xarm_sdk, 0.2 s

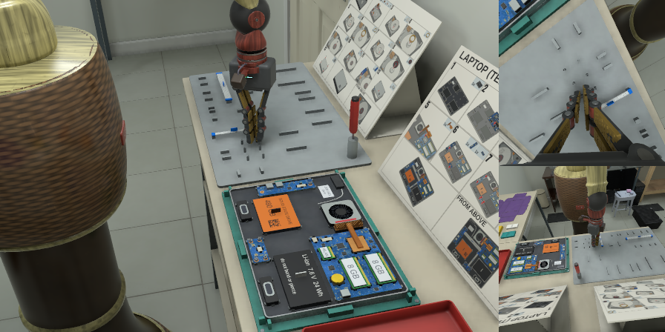R 483 88 885, 0 -1 -100, -91 42 -1, 6. Camera 384 -1005 1539, 6 82 -56, 99 -10 -5
arm.set_servo_cartesian([482.7, 87.9, 884.8, -179.6, -0.4, -114.6])
arm.set_gripper_position(37)

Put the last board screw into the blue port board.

arm.set_servo_cartesian([483.7, 87.4, 892.0, -179.5, -0.4, -114.6])
arm.set_gripper_position(0)
